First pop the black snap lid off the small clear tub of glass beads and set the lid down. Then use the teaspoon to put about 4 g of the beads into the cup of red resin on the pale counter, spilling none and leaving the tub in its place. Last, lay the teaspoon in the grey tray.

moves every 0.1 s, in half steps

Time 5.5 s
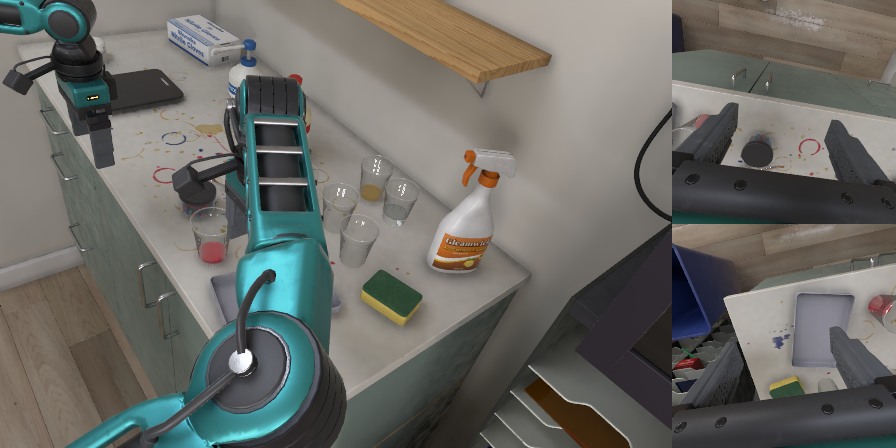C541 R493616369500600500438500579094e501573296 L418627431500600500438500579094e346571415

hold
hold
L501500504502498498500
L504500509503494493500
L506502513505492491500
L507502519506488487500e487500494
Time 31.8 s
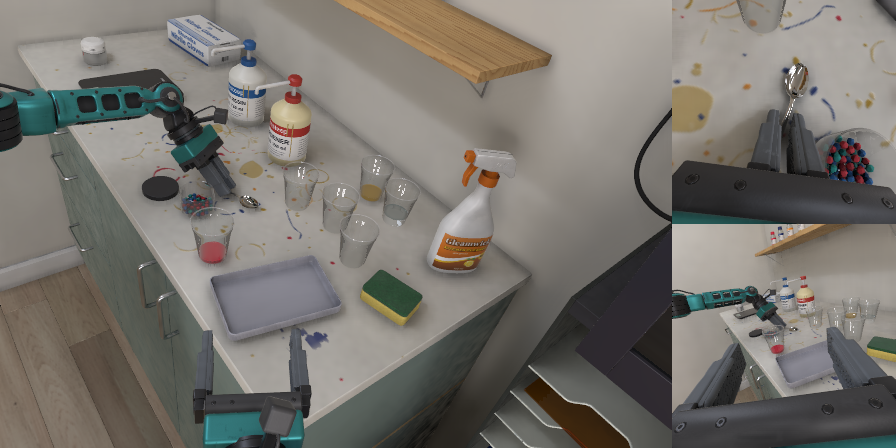C541 R495621341486500599599500514088e501603215 L469667464561576479467500406013e382616427

hold
L496500503498514500500
L492500503498526502487
R502500500 L498500500500518500500
hold
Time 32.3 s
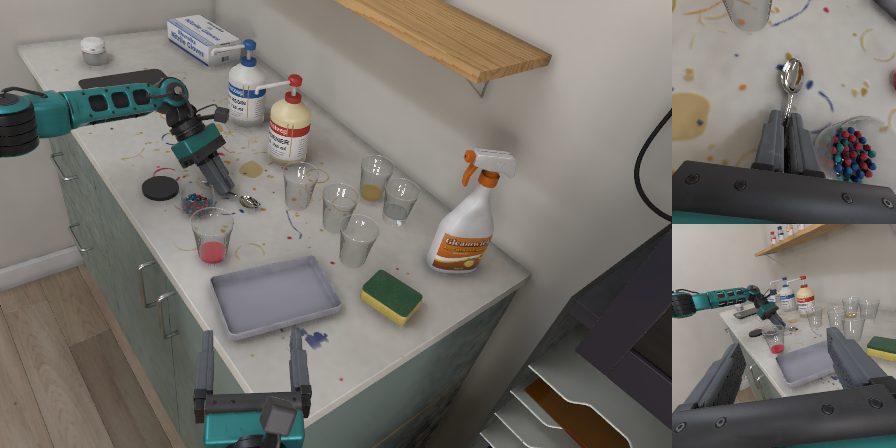C541 R495621341486500599599500514088e501603215 L468667465558577471456500410007e388616425

L498500500500502500500
L498496500
L498480500500500502500
L496458501503498504500
L487444498506498511500
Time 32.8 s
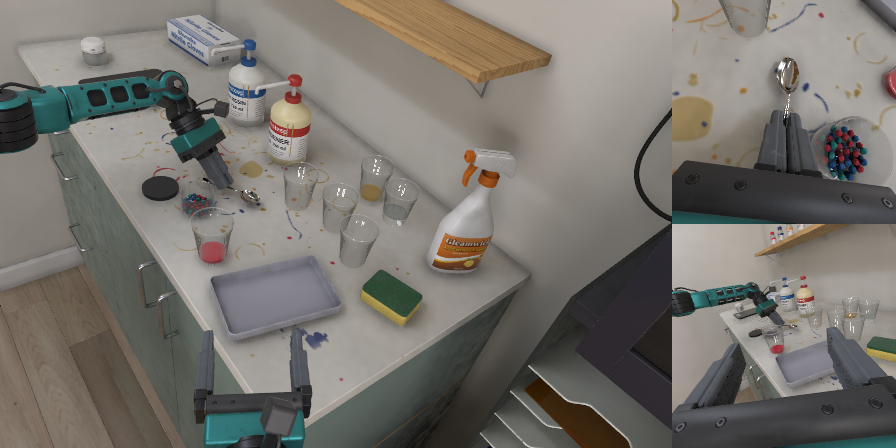C541 R495621341486500599599500514088e501603215 L468662465556578472456500410006e387614426

L477436496510500521500e479446508
L464434492516498534500
L455438488520496545500
L451444486524496553500
L452450484527496558500
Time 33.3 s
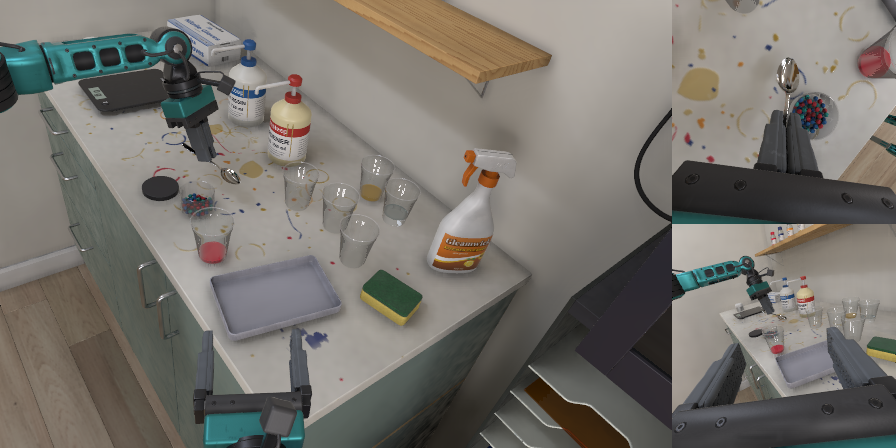C541 R495621341486499599599500514088e501603215 L457645462526596487458499409006e383598427

L458458481527496560500
L464464480527496558500
L470472481524498557500
L475480482522498555500
L481488483521498547500
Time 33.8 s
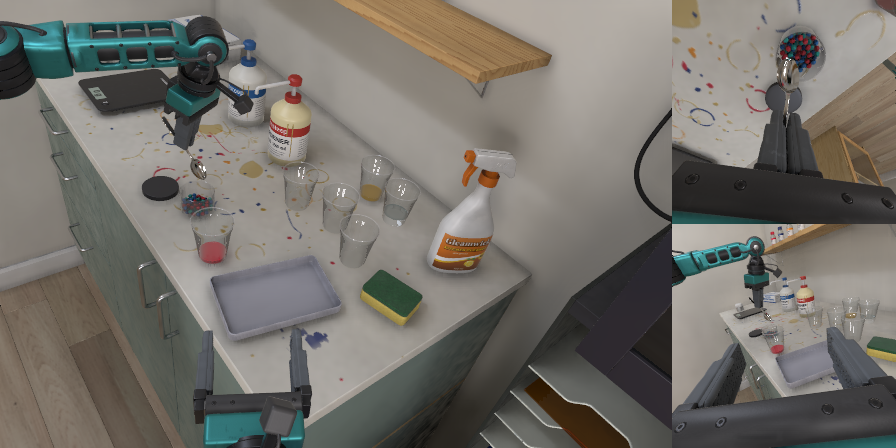C541 R495621341486500599599500514088e501603215 L448636457472595511462499408006e396588422

L487492484516498536500e543480478
L492494491507498519500e524480484
hold
L500500500500500500500
L502502500
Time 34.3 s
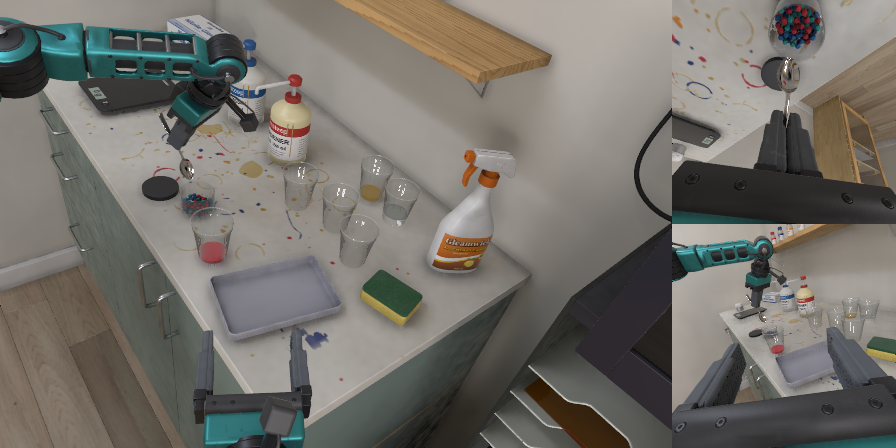C541 R495621341486500599599500514088e501603215 L446634455456588517463500407006e401584419

L502502502500500498500
L502504510493500485500
L499508518486500468500
L501512526479500453500
L504518532476500443500
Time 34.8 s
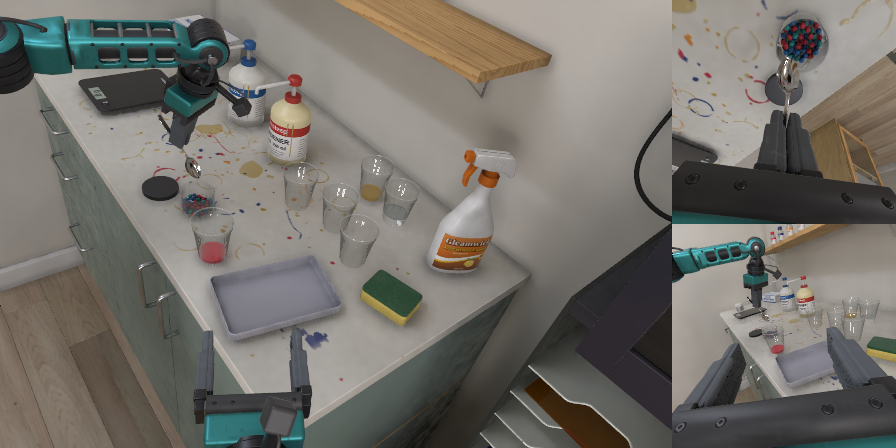C541 R495621341486500599599500514088e501603215 L446636459477597509463500407006e392586423

L510528533475500439500
L516536532475500439500
L522550531475502439500
L528560532477500441500
L527566528478498447500
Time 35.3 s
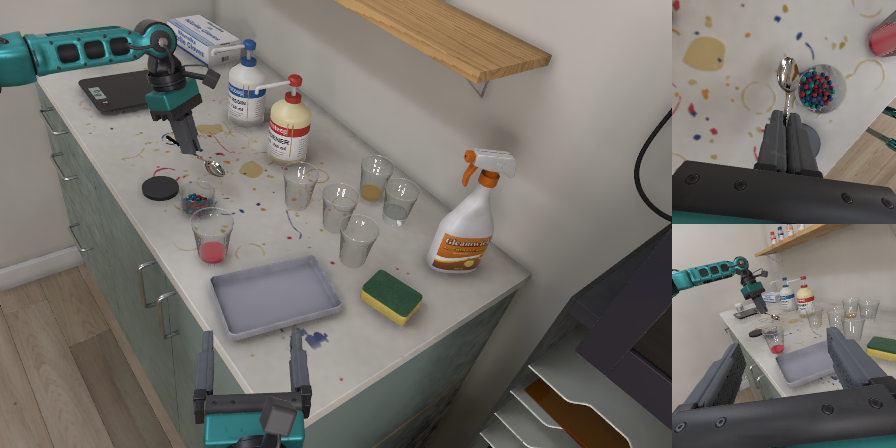C541 R495621341486500599599500514088e501603215 L451648468534593486462500407006e377599428

L524570522481500453500
L519570513486500464500
L509564506492500477500
L504548501496500489500
L502530500497500496513
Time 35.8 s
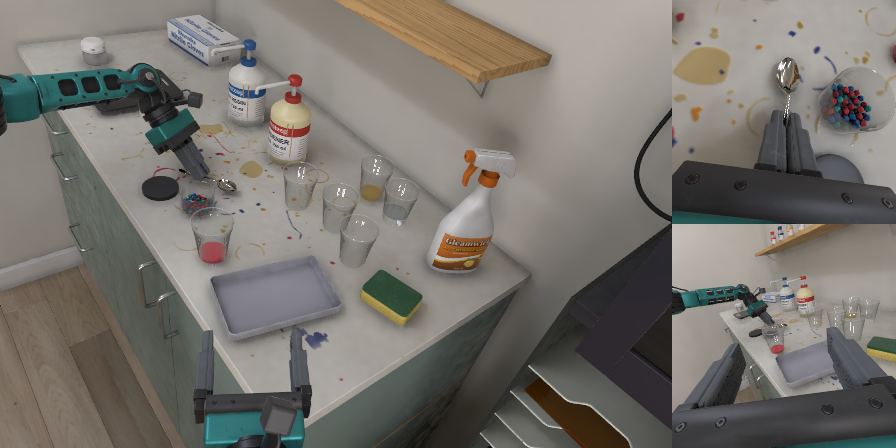C541 R495621341486500599599500514088e501603215 L455665471559577476463500407006e376613428

L500516500
hold
hold
hold
hold
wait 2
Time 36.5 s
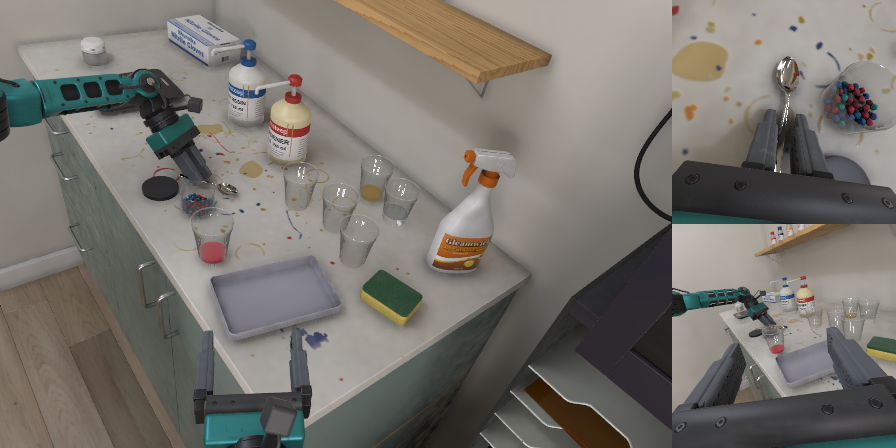C541 R495621341486500599599500514088e501603215 L455667471559577476463500407019e377614427

L502500502500492498500
L505498503502486498500
L502498502500490500500
L500500502
L500502502500500500500
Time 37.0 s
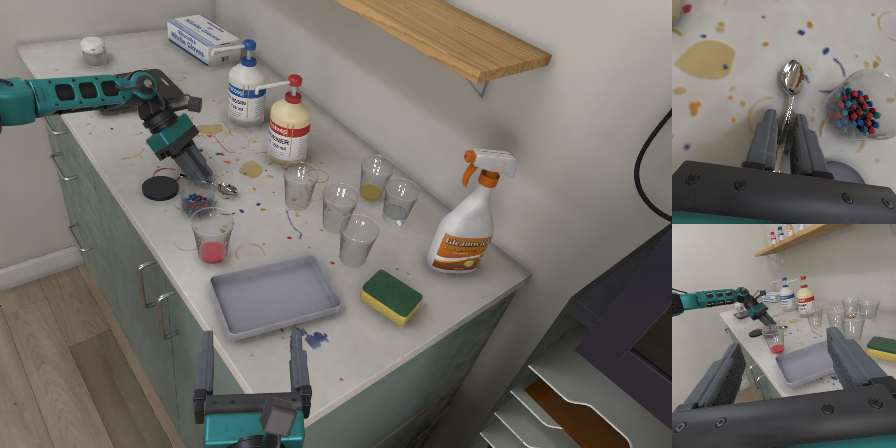C541 R495621341486500599599500514088e501603215 L455667472561577480469500405019e374614428

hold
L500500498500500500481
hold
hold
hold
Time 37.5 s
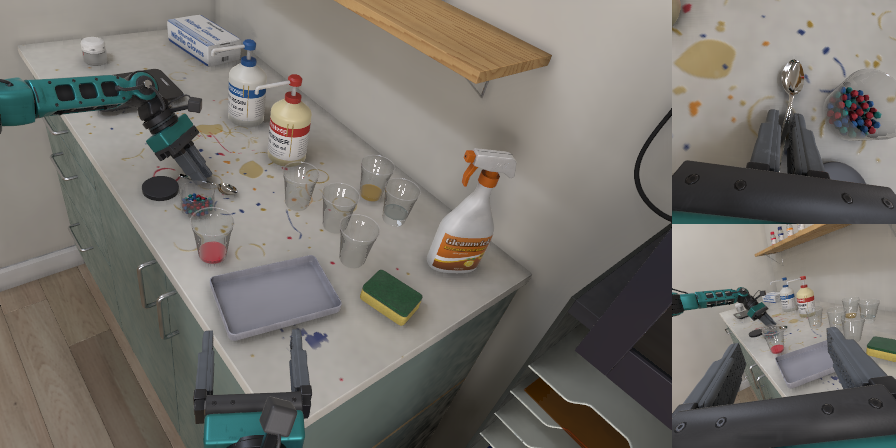C541 R495621341486500599599500514088e501603215 L455667472561576480469500405009e374614428

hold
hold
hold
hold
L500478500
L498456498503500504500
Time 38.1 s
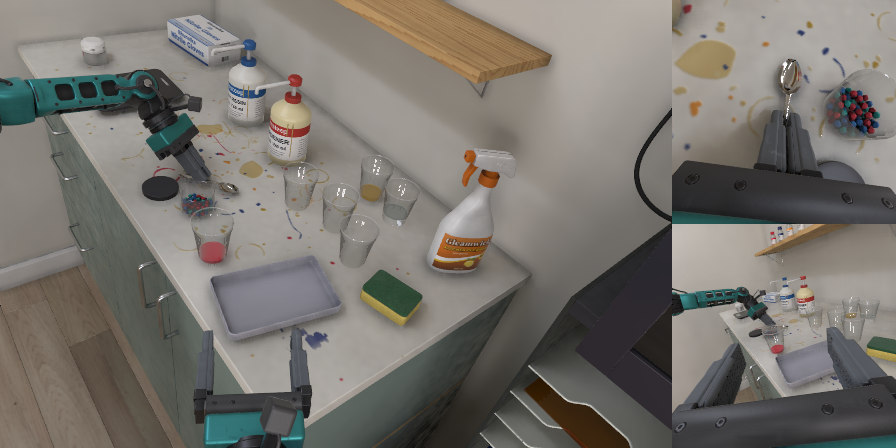C541 R495621341486500599599500514088e501603215 L455665472561576480469500405006e374613428

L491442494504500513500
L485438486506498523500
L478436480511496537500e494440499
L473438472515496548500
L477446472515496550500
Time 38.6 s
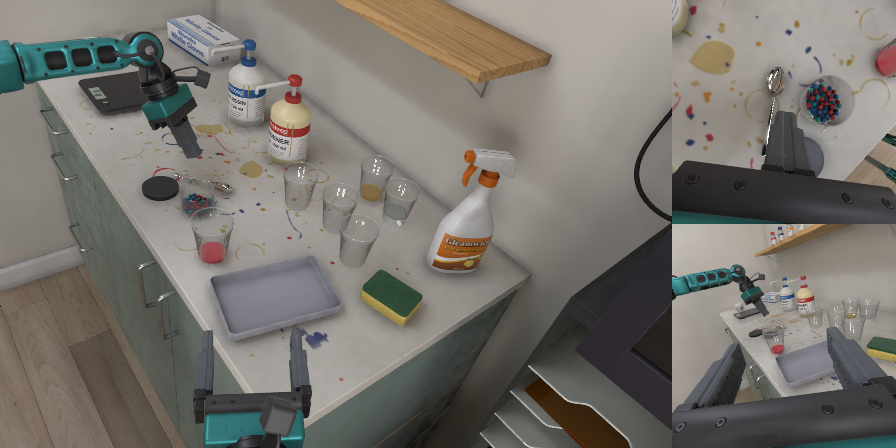C541 R495621341486499599599500514088e501603215 L450648467538592489472500404000e372599428

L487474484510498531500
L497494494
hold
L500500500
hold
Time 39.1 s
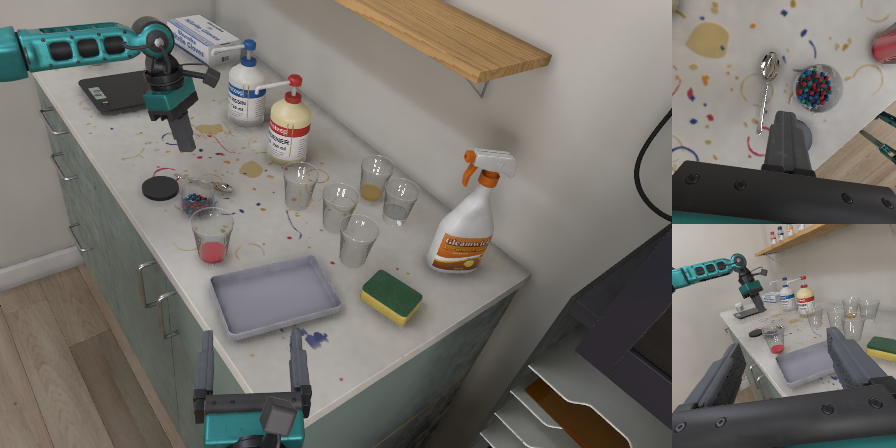C541 R495621341486500599599500514088e501603215 L449644465526596493472500404000e374596427

hold
L505514507496500487516
L511528514491502473528
L512540522487502464500
L514546524487502460524
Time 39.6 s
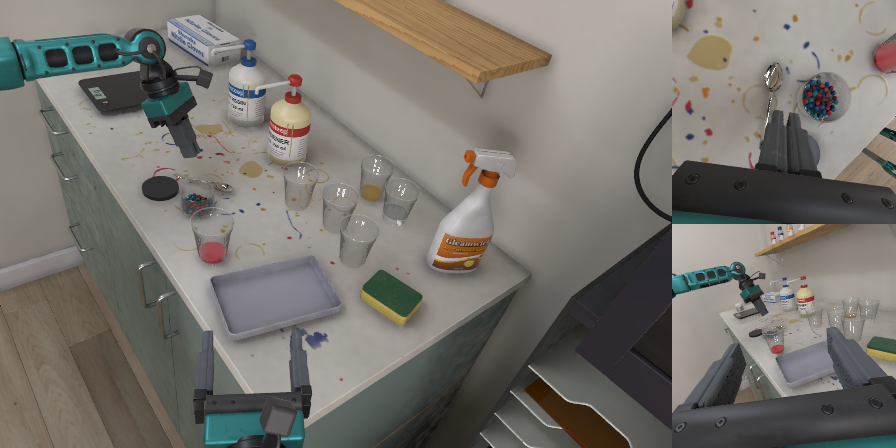C541 R495621341486500599599500514088e501603215 L451650468542590487471499404009e371601428

L512550524489502463500
L509552519492500469500
L506552511495500481493
L501546506
L502534500500500498500
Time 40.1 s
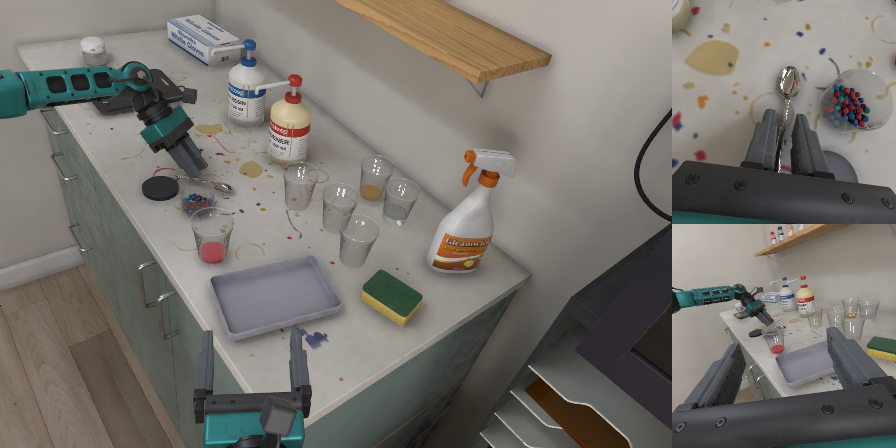C541 R495621341486500599599500514088e501603215 L453664472561577481470500404020e371612428

L502522498
L500512500
hold
hold
hold
L498500500500500500480
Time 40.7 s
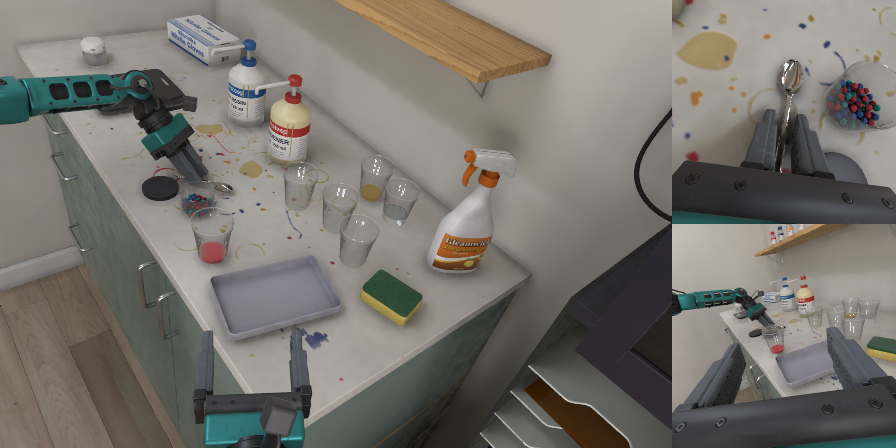C541 R495621341486500599599500514088e501603215 L453667472561577481470500404020e372613428

hold
L500500500
hold
hold
hold
